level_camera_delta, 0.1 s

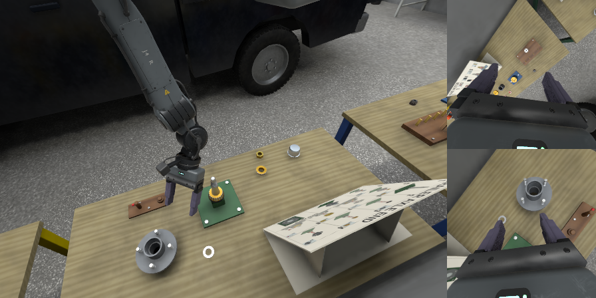R -165 533 273, -25 80 -55, -91 0 41, 74. L 849 61 633, 3 98 -20, -79 14 59, 94. Base. Camera 696, -6 74 67, 100 8 0

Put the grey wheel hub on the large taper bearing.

R465510466499501500500 L500500500 B500500500
